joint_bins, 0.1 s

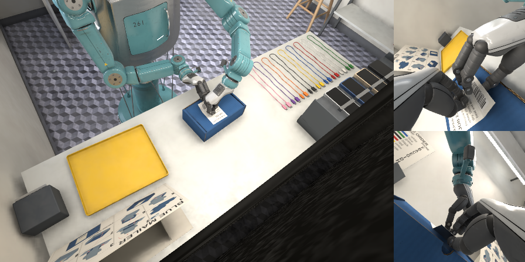R joints 29 -1 -72 86 104 79 -92, 504 38 96, 84 -11 -53, 53 -7 85, 17, tips 17 30 124, 21 62 125, 4 61 125. L joints 68 20 -60 74 81 -68 -49, 551 36 86, 7 -1 -100, -3 100 -1, 0, tips 13 -45 122, 22 -49 125, 3 -48 124. Torso joints 266. Base. Camera 928 -397 890, -36 34 -87, 61 79 6

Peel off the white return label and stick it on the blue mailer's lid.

127 131 128 133 130 126 126 47 128 128 128 128 128 128 128 128 128 128 128 128 128 128 128 128 1 127 131 129 128 126 129 128 127 128 128 128 128 128
